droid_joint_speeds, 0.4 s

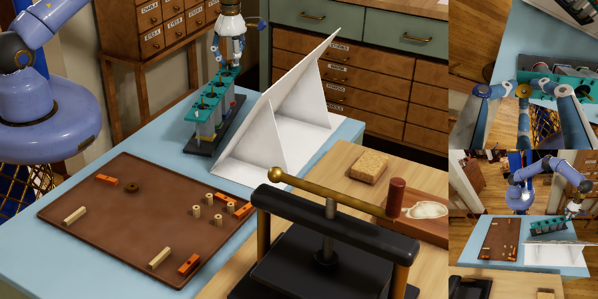R joints -80 60 -58 64 48 79 127, 406 474 929, 0 -1 -100, -13 -99 1, 24, tips 0 -19 146, 18 11 146, -17 11 146. Torso joints 504. Base. Camera 1264 -802 1660, -48 68 -56, 83 56 -3

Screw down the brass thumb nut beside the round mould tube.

[-0.03, 0.07, -0.14, -0.02, 0.12, 0.07, 0.71, 0.82, 0.000, -0.027, 0.012, 0.027, 0.023, 0.014, -0.032, 0.026, 0.016, 0.000, 0.000, 0.000, 0.000]
